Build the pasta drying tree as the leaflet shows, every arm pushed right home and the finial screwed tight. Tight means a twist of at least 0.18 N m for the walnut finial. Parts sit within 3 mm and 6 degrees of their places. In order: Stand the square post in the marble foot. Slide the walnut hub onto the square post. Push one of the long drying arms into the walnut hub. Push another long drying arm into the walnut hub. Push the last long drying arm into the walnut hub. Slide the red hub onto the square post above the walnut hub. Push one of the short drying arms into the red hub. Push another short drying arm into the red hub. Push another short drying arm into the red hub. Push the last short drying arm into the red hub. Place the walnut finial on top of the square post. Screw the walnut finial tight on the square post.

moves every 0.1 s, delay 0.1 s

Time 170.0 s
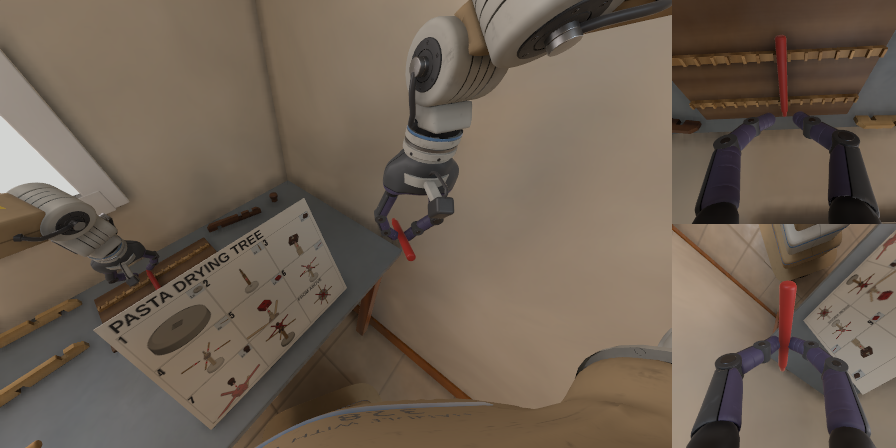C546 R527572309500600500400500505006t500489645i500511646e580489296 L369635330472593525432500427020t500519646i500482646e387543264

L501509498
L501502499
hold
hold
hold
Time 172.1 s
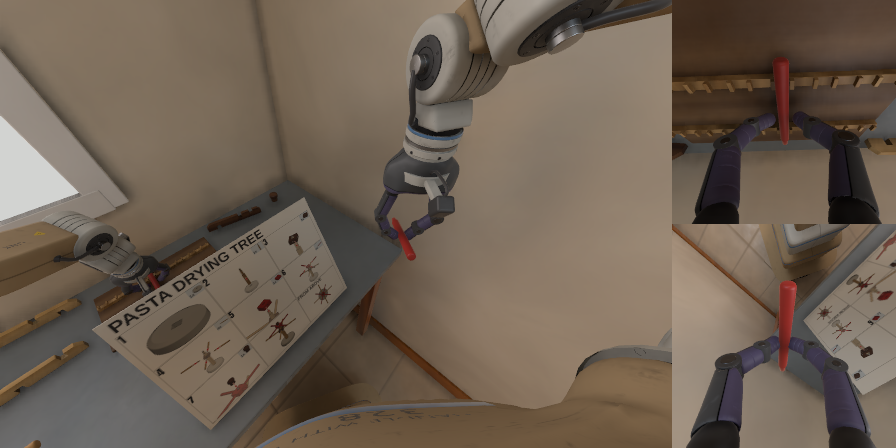C546 R527572309500600500400500505006t500489645i500511646e580489296 L369647330472593525433500426020t500519646i500482646e390553266

hold
hold
Lt500495500i500504500
hold
Lt500495500i500504500
Lt500495500i500504500
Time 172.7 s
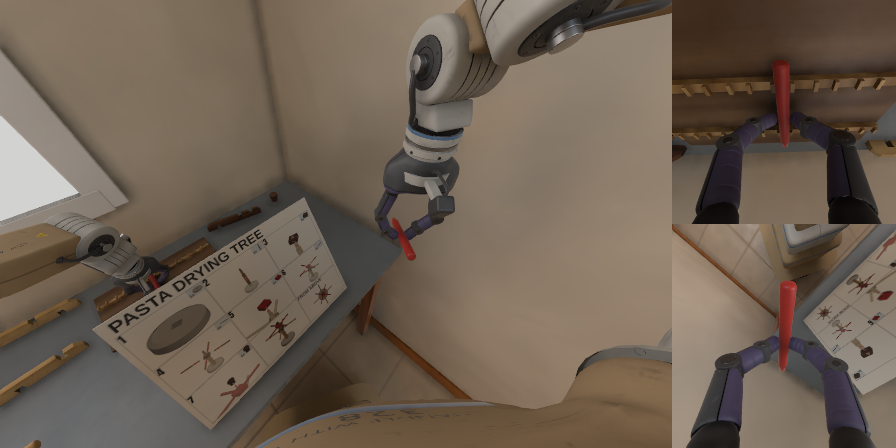C546 R527572309500600500400500505006t500489645i500511646e580489296 L369648330472593525433500426013t500514646i500485646e390553266

Lt500495500i500504500
Lt500499500i500501500
Lt500493496i500512495
Lt500486492i500522489
R500499499500499500500 L501497499t500481490i500528485
R494500497500495501500 L501490499t500482491i500526486
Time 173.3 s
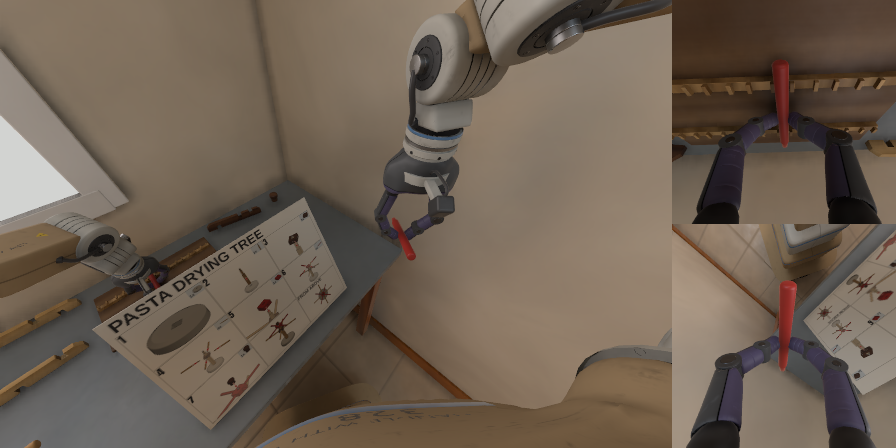C546 R527572309500600500400500505006t500489645i500511646e580489296 L369648330472593525433500426007t500511645i500487646e390553266

R485500495501489503500 L501480498500501500500i500526486
R473501493502479505500 L504468496498506500500
R461502490502471507500 L508458494495512499500
R453503488503465509500 L514455490492522499500
R451503488505463510500e474501504 L519457486489530499500e494464494
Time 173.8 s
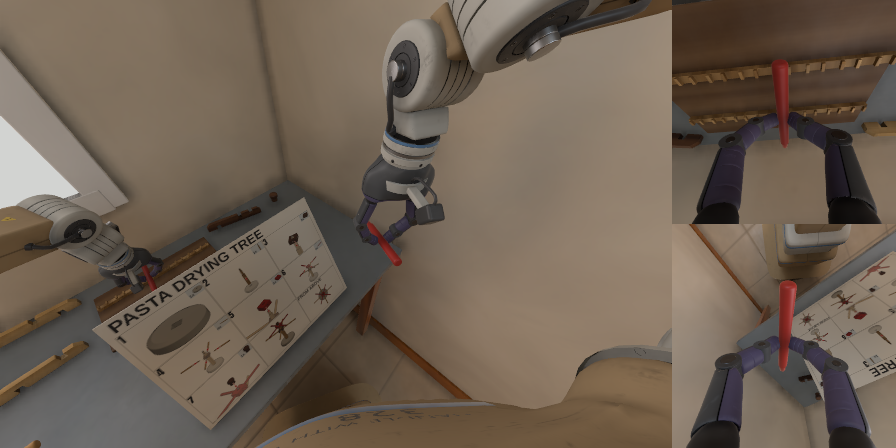C546 R516573307494600501403494476006t500489645i500511646e574489297 L370636329475594525426498432007t500511645i500488646e386544263

R450503488507462510500 L523459484488536498500e497465494
R451502489508463509500 L524461484489539497500e499469494
R451503488509463509500 L524461484490540496500e500471493
R451503488510464510500 L525461484491540496500e503471494
R452502489511465510500 L526460484493541496500
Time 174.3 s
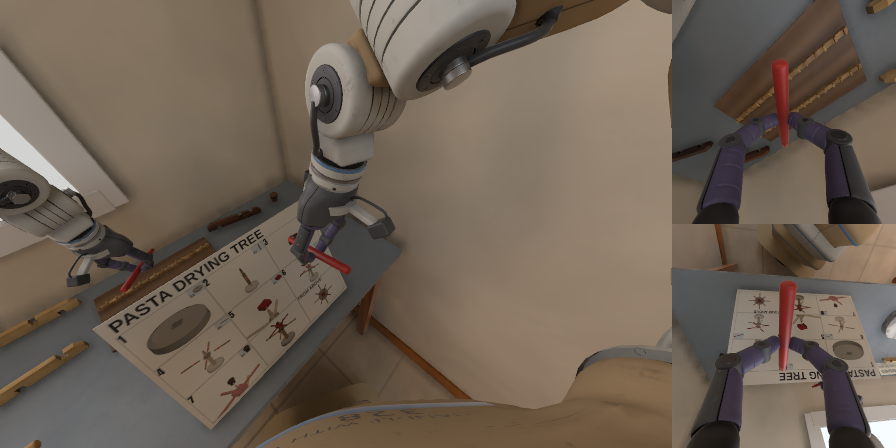C546 R489575301477597503441489420006t500489645i500511646e559490298 L382615322492598519401493491006t500511645i500488646e382526258

R457502490511468509500 L526460483495542495500
R468501492509475506500 L525460483496542494500
R480500495506485504500 L525462484497540493500
R491500497503493503500 L526461484499541492500
R498499499 L526461484501541492500
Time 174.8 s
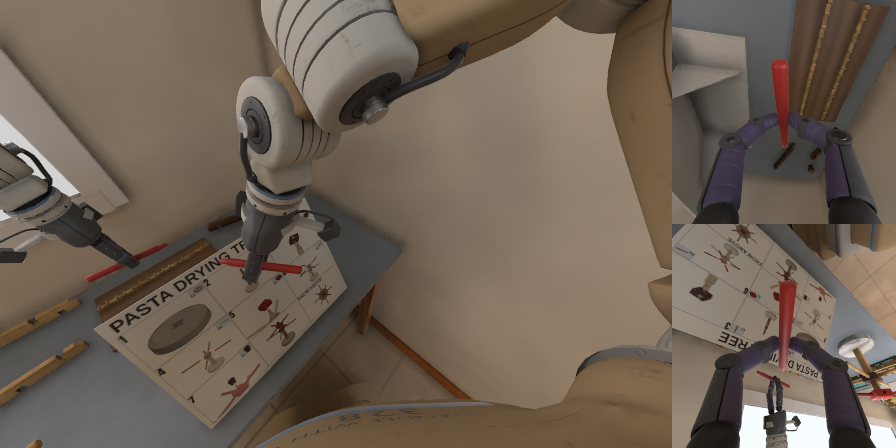C546 R468576297464593504488499401006t500489645i500511646e547492297 L395595314511599510421503561006t500511645i500488646e383513253

R501498499500499501500 L526462484503541491500
L526466484504540490500
L524476485505538490500
L522485486505535490500
L517492489504526492500
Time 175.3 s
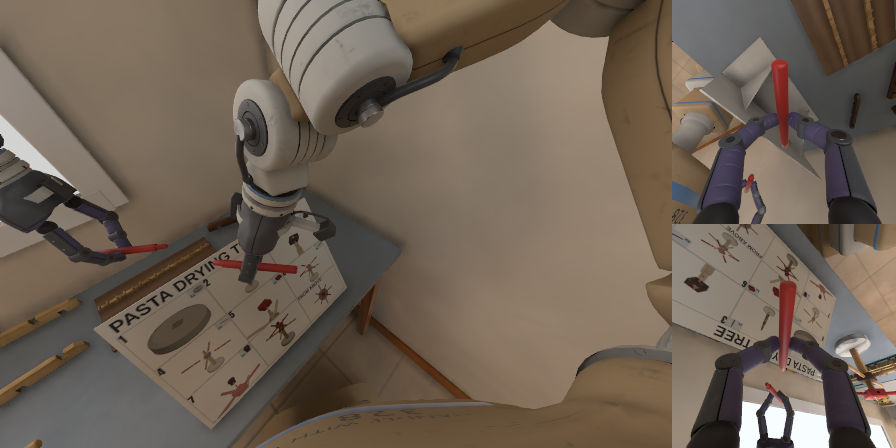C546 R467576297463593503490500400006t500489645i500511646e547492298 L408578306530595501482505598006t500511645i500488646e385503248

L512496493504517495500
R502499499 L507498496502508497500
hold
hold
L502499499500500500500
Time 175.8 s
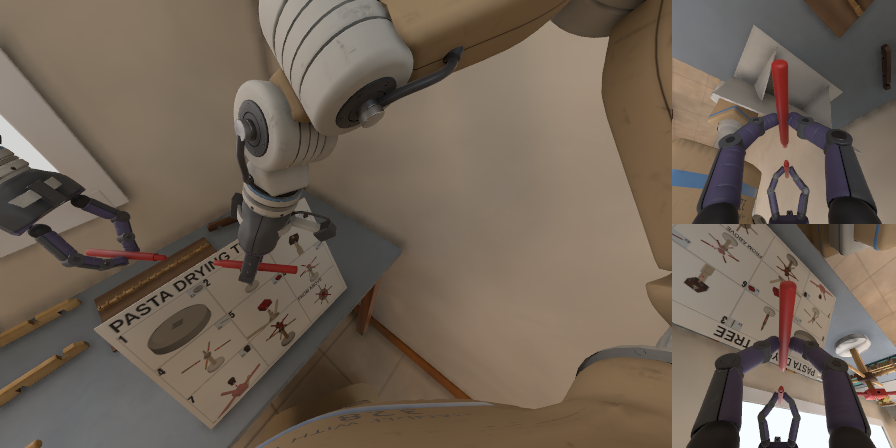C546 R467576297463593504490500400006t500489645i500511646e547492298 L413576303538593496510500599006t500511645i500488646e385502247

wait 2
R502499500
R503499500 L502499499
hold
R502498499
hold
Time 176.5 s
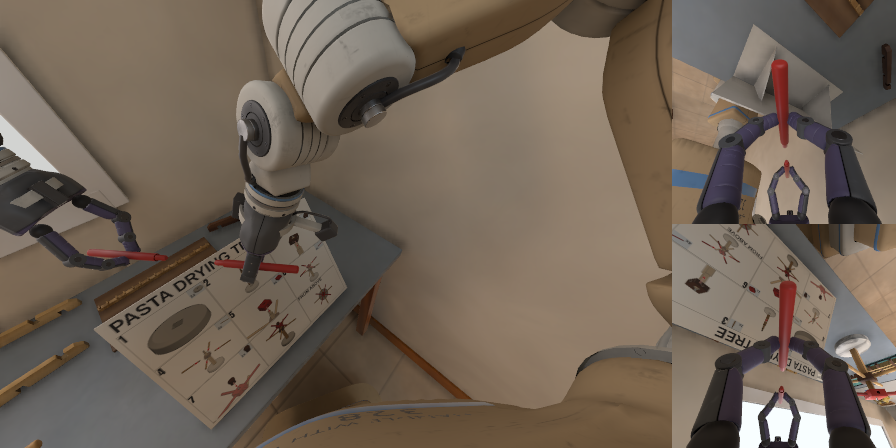C546 R468576297463593504490500400006t500489645i500511646e547492298 L413576303538593496510500599006t500511645i500488646e385503247

hold
B499501500
B494507502
L501499498 B488515504
B482522507
B477530509
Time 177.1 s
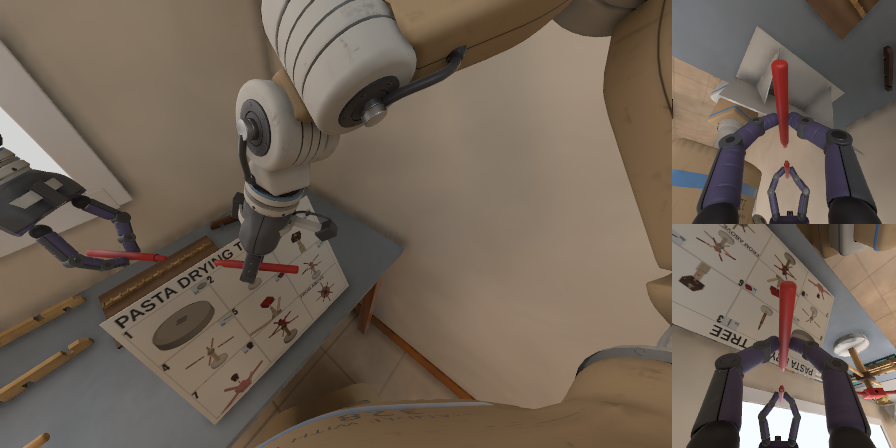C546 R468576297462593503490499400006t500489645i500511646e546492297 L413576302537593496510500599006t500511645i500488646e384502245

B472535511
B468540512
B465543513
B464545514
B465544514
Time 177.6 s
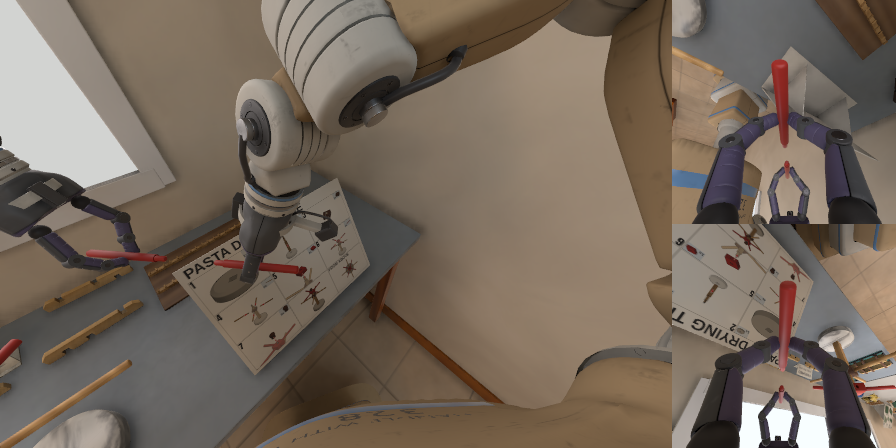C546 R468576297463593503490500400006t500489645i500511646e547492297 L413576302538593496510500599006t500511645i500488646e384502246

B465544513
B468540512
B471536511
B475531510
B482523507
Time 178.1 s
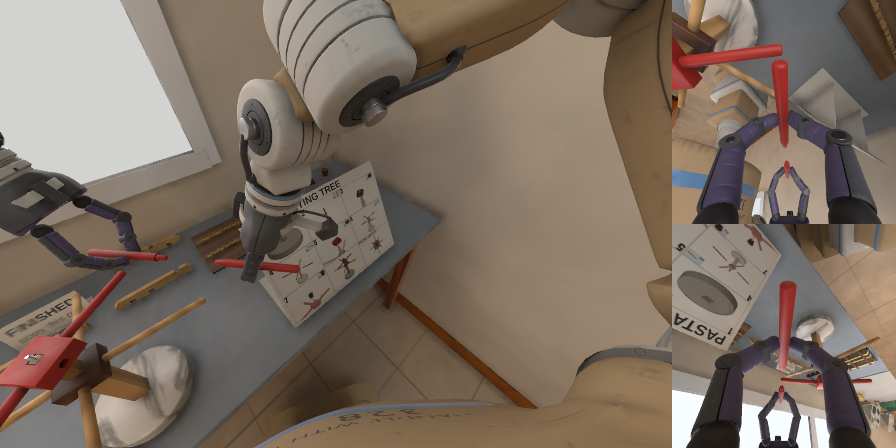C546 R468576298463593504490500400006t500489645i500511646e548492298 L413577303538592496510500599006t500511645i500488646e386503248

B488515505
B494508503
B497507501
B496515502
B494527503
